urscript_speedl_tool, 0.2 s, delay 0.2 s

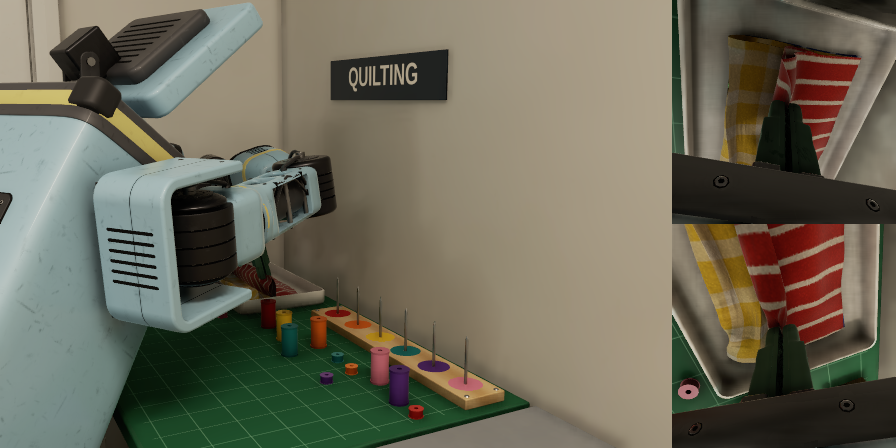R -150 351 1441, 23 97 12, 85 -26 46, 2. L -226 354 1583, 21 97 12, 86 -24 45, 2. Base. Camera 418, 0 17 99, 100 0 0

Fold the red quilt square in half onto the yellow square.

speedl(in_tool([0.003, -0.050, 0.017, 0.17, 0.00, 0.00]), a=5) # right
rq_move(255) # right
speedl(in_tool([0.003, -0.050, 0.021, 0.17, 0.03, 0.01]), a=5) # left
rq_move(255) # left
set_base([0.000, 0.000, 0.00])
